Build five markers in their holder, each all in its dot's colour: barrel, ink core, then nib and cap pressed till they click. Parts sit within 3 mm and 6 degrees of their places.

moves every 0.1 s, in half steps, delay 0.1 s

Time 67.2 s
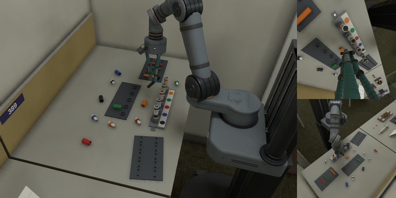C541 R510701517504598480599493488017e535600490

R491470387499504443500
R496474390504506444500
R501478393506506443500
R503486410507508446500
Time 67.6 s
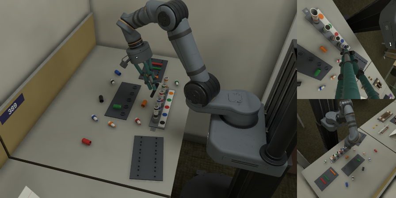C541 R509695493542588479588455485017e521602478

R505494430508508451500
R503502460505504468500
R500506484501502487500
hold
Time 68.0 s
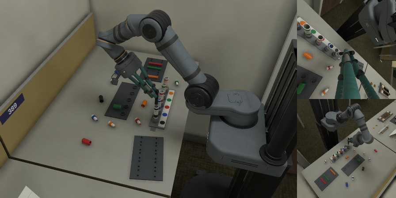C541 R509694481565574481570432479017e508610472

hold
R502500501500500500500
hold
hold
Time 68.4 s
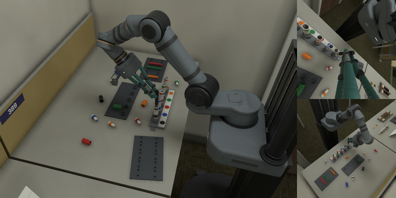C541 R509695481565573480570432479017e507611472

R500508500499500502500
R498516499496500502500
R498522499
R499528502
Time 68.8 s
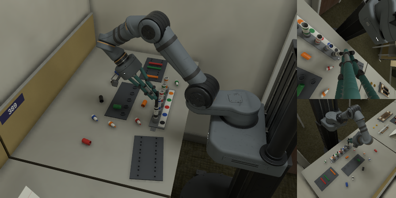C541 R509697481565573479571432480017e506611473

R500538500
R500548500
R500544500
R498534499
